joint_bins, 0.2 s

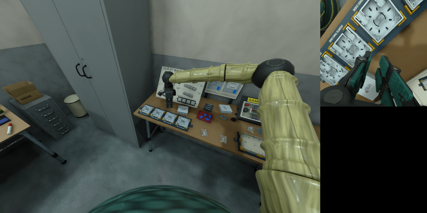R joints 109 29 63 93 104 75 -32, 798 -89 891, 0 -7 -100, 100 1 0, 20. Torso joints 578. Base. Camera 135 -2 1436, 76 -2 -65, -2 -100 0

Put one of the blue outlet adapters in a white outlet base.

131 143 126 139 118 130 101 45 128 128 128 128
